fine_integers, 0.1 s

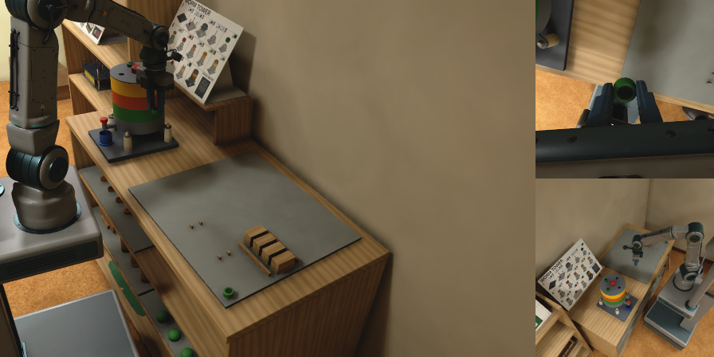R 415 174 265, 1 -1 -100, 48 -88 1, 26. Camera 21 -1099 942, 45 69 -57, 87 -48 11
41548,17391,26452,30376,7723,80,2605

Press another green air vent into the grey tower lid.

41033,22913,28542,30417,7751,73,1409
